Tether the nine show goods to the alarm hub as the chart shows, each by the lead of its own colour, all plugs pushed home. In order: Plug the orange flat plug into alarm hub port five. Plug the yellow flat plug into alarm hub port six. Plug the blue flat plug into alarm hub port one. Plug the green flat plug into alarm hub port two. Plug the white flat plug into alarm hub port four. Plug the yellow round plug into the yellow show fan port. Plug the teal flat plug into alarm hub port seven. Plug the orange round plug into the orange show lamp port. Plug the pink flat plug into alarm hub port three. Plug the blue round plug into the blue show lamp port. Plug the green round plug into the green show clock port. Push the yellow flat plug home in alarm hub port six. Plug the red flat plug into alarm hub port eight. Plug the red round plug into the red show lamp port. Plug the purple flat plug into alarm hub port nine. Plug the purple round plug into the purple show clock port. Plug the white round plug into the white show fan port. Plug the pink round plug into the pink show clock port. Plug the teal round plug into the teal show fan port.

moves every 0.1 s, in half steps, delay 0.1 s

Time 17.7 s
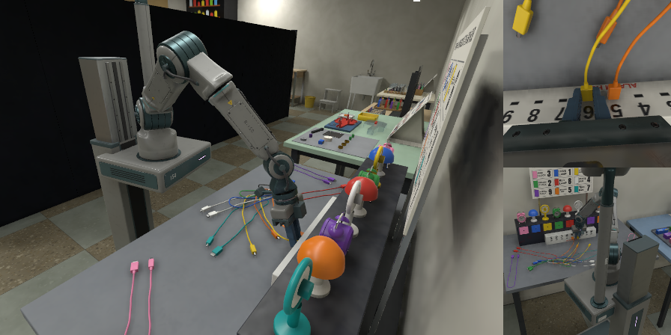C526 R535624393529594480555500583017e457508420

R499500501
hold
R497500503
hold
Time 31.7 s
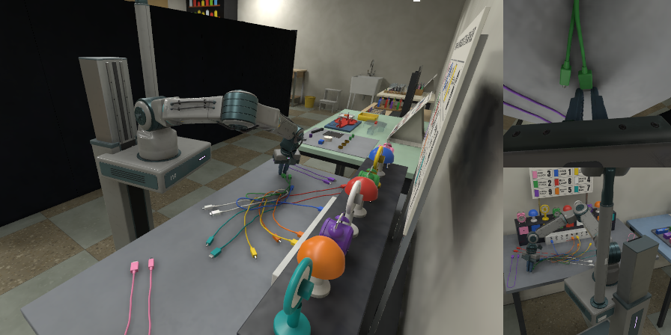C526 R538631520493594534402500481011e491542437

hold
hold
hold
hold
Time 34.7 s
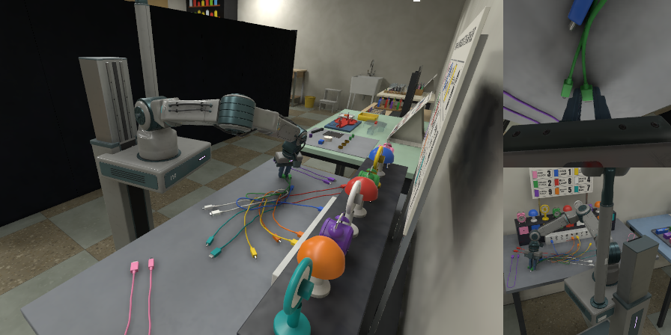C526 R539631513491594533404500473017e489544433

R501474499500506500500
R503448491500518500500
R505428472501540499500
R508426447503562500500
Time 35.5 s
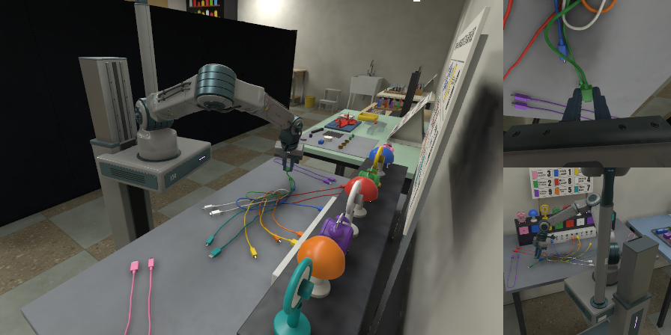C526 R542616496512594533406500535017e476525425

R510500402500580500500
R510500402500582500500
R508500401500582500500e477436530
R507498399499582499500e484440540
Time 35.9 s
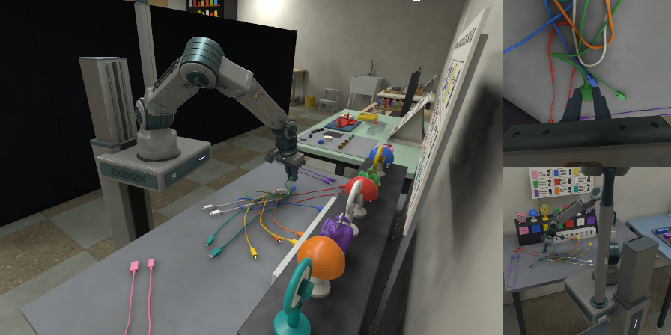C526 R544616476528594521442499581017e467511426

R506500401499582499500
R506500401499582499500
R506500401500582500500
R507502399500582500500
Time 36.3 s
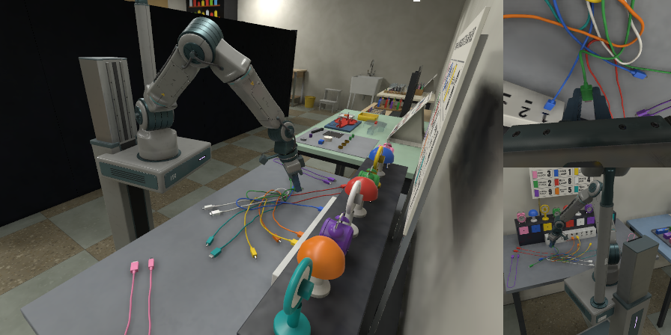C526 R546616455536593501497500600017e466500435

R514514401499578501500e529502530
R527526407497570500500e539524514
R533536430499550499500
R533536454499530499500
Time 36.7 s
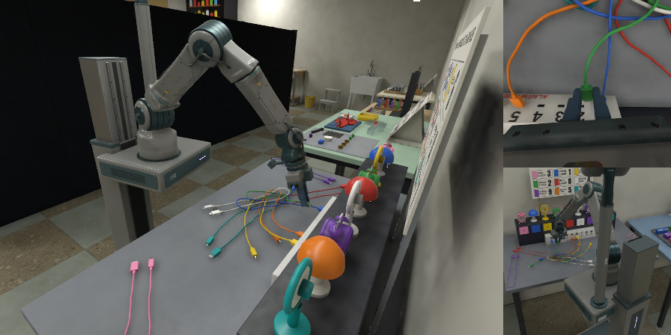C526 R550620435531594483548500587017e471500441

R519522480
R507508493
R500500500500500500500
hold
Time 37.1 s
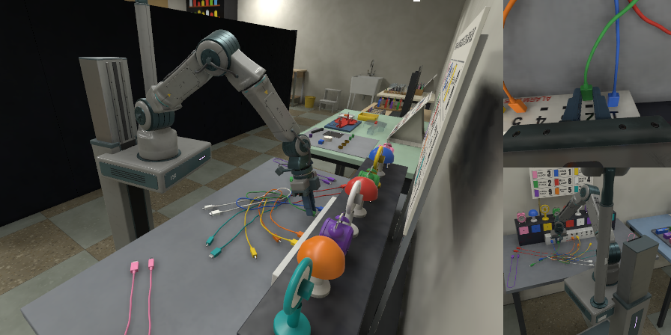C526 R554623431530593480556500583017e476505441

hold
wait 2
R510500495500502497500
R517500491
R518500490500502497500
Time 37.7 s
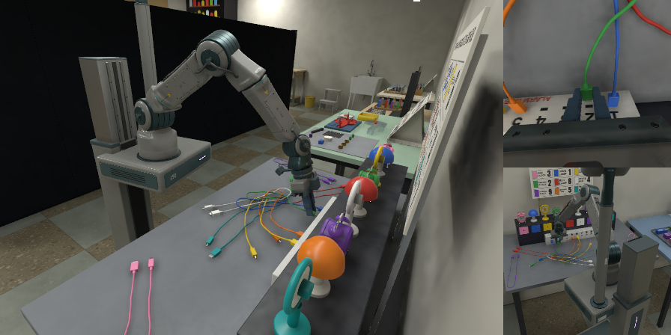C526 R554624431530593480556499583017e476505441

R517500488
R518500487
R521500484
R518500487
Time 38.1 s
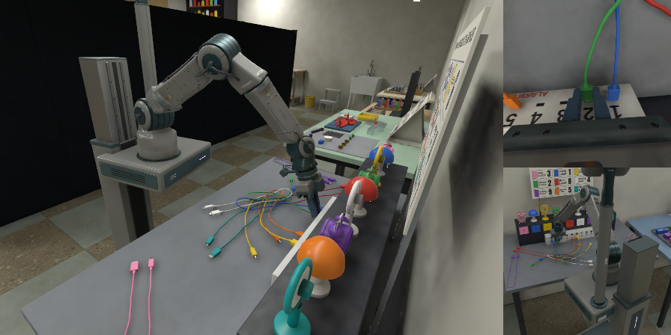C526 R558623429531593480557499582017e477508440

hold
R503500497
R499500501
R496500502
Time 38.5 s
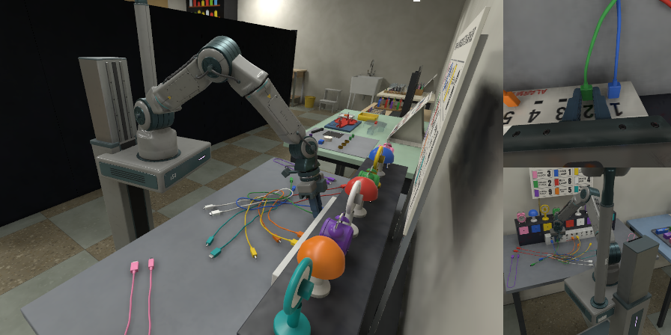C526 R559624428531593480557499582017e477508439

hold
R496500502
hold
R496500502501500501514
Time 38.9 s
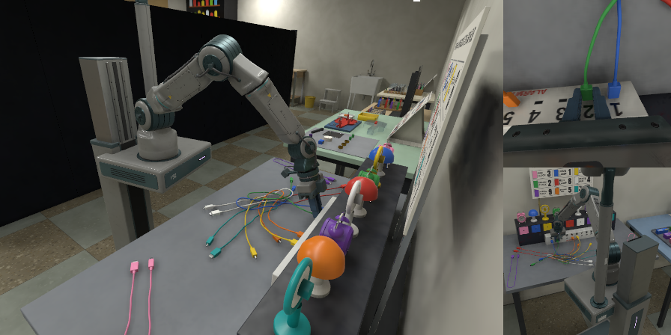C526 R559624428532593480557498582017e477508440

hold
hold
hold
R499496501
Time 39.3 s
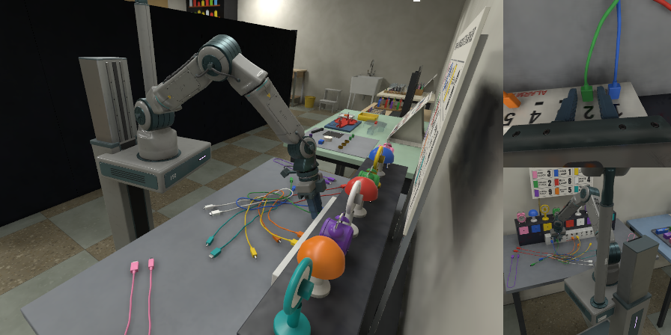C526 R558624428531593481557498582031e477508440

R490480505500506500500
R475464509500514500500
R445450517499532501500
R417448518499550501500e469426559
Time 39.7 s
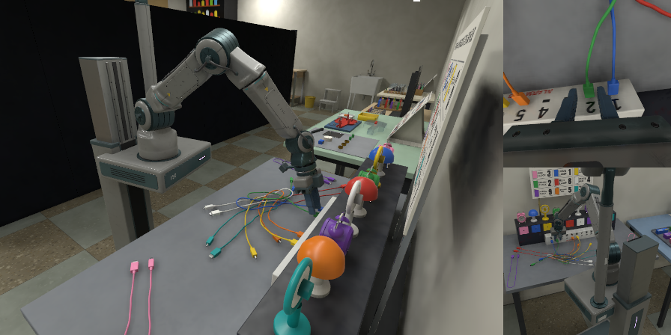C526 R555619429530593478563498578031e475504442

R400464516500564500500e472436562
R393488509500572500500e482454554
R390504506500576503500
R390506506500576503500
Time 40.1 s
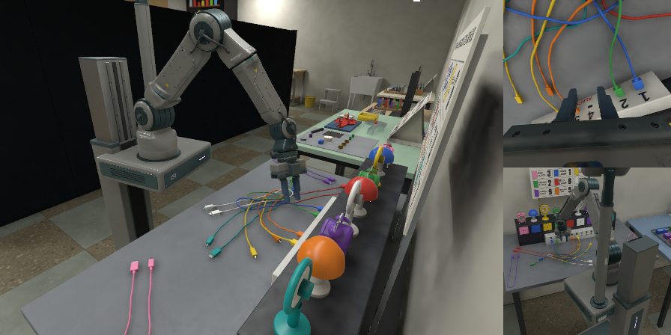C526 R531613432514593466594499535031e469489456

R388506508501576501500
R388506508501576501500
R388506508501578501500
R389504510501576501500
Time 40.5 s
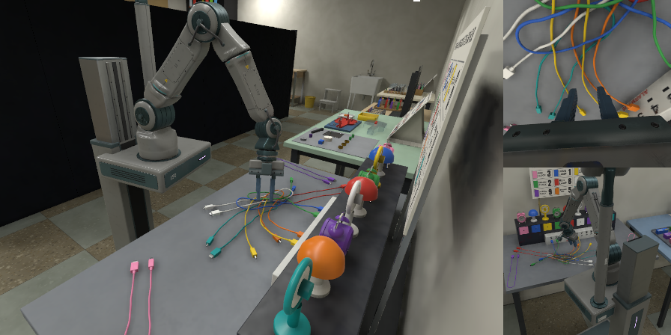C526 R508614433494594465598499480031e466485462

R390504512501576501500e479486499
R391506513501576501500e477488495
R393508512501574501500e480490492
R400510513500570500500e481492491
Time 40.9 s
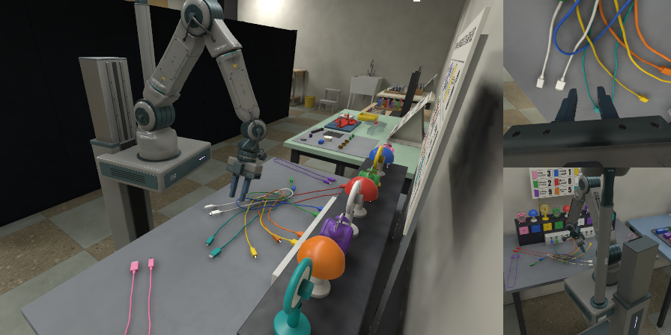C526 R488615435479594473578500437031e463482462

R425518509500554500500e495500487
R453526506501538501500
R480520503501518501500
R493506502500506500500
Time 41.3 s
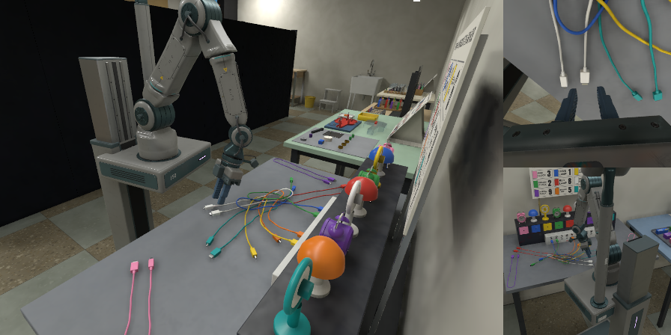C526 R474620437470594483550500414031e462483459

hold
R500500500
R500504500
R499518499500504500500
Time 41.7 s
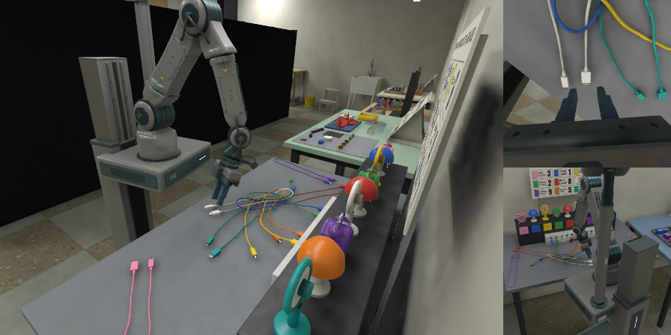C526 R474620437470594483550500413031e462483459

R496534499500510500500
R496546499500512500500e545534499
R496548499500508500500e551536507
R500538500500504500500e540530510
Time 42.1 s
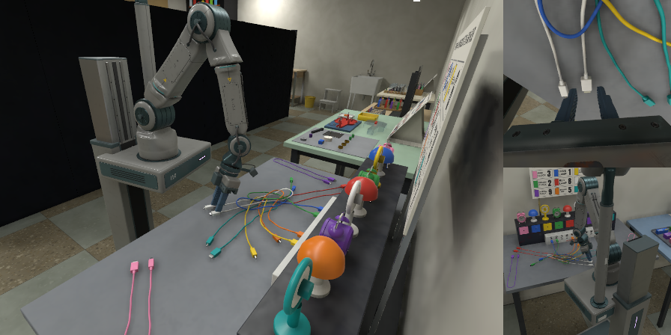C526 R473628437469594485544500410031e470489459

R500524500e526520508
Re511508505
hold
hold
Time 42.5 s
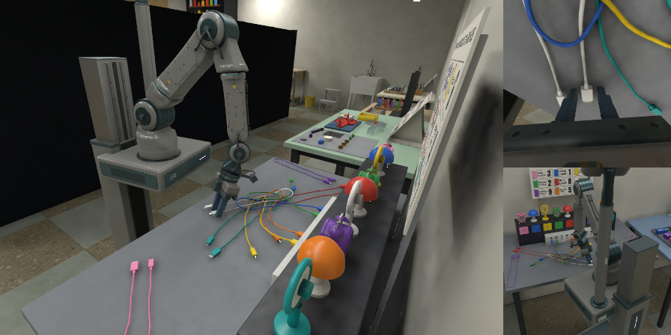C526 R473631437469594485543500410031e474492460

R499500499500500500469
hold
hold
hold
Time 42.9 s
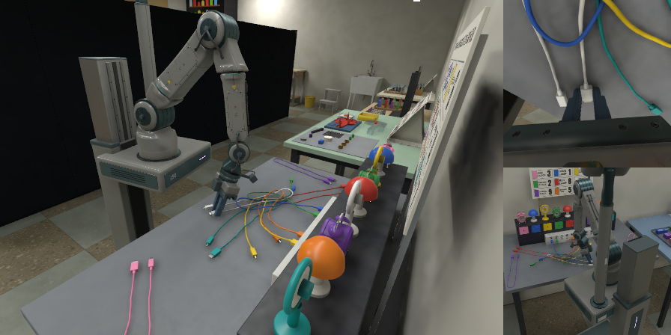C526 R473631437469594485543500410017e474492460

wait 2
R501476499500494500500e486482517
R508448497500484500500e467462529
R527426492500462500500
R548424482500440500500
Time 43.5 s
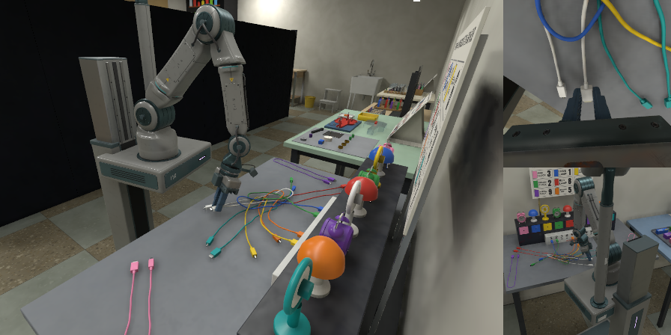C526 R475622436472594481555500417017e468485465

R570448472500426500500
R584480469500422500500
R592500469500420500500
R594502470500420500500
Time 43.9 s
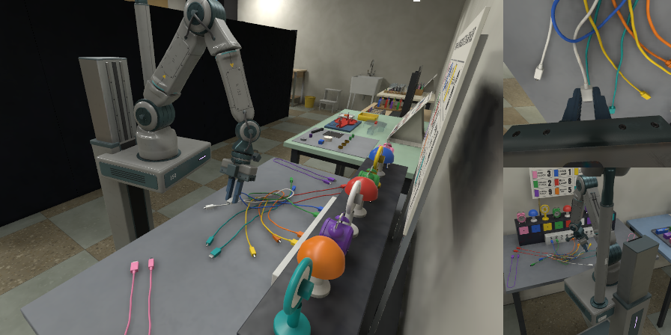C526 R491616430486594469591500458017e465482466

R593500472500420500500e509512478
R591502470500420500500
R593502472500418500500
R591500473500418500500
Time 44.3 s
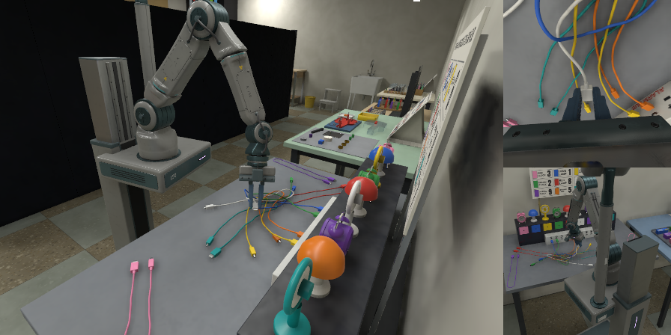C526 R508616425502594466600501508017e467485463

R591500473501420499500
R591504473501422499500
R592516469501426499500e495546412
R590528466501434499500e499562402
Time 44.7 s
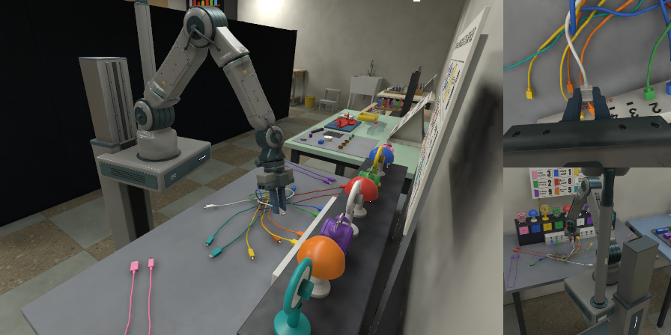C526 R528617420521594473579501562017e467489452

R573536467500452497500e506564418
R552534474500470497500e511554444
R526522486
R510508495500496500500
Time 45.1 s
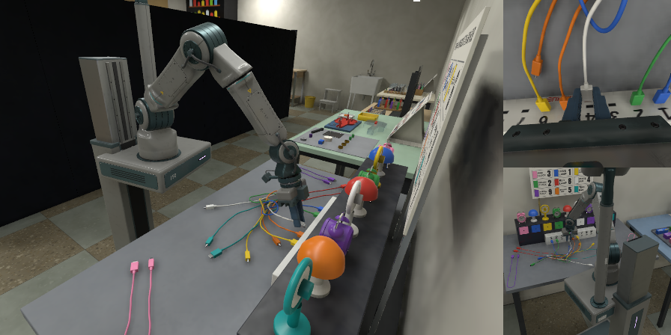C526 R542623414529594481556500583017e467501435

hold
hold
R508500494499500499500
R515500490500500497500
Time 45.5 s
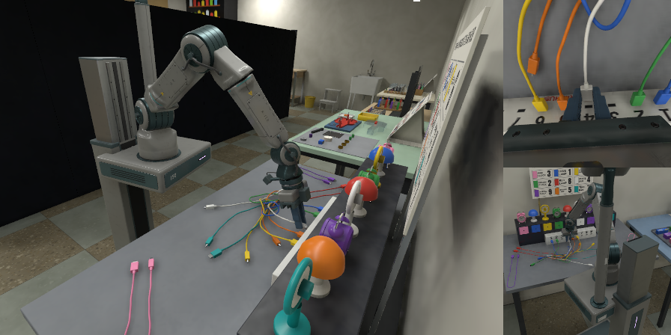C526 R542624414529594481556500583017e468503434

R517502488
R514502488
R518500487
R522500485
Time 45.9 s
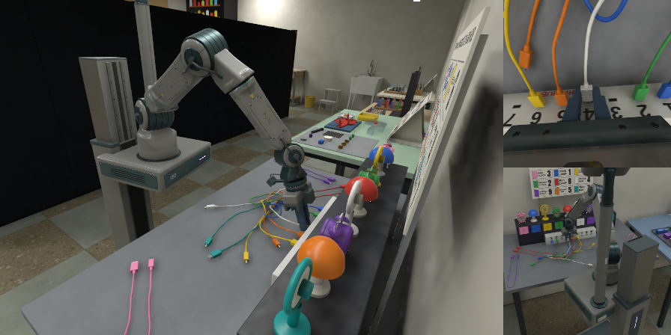C526 R546624411530594481555499583017e469506432

R519500485
hold
R503500497
R499500501
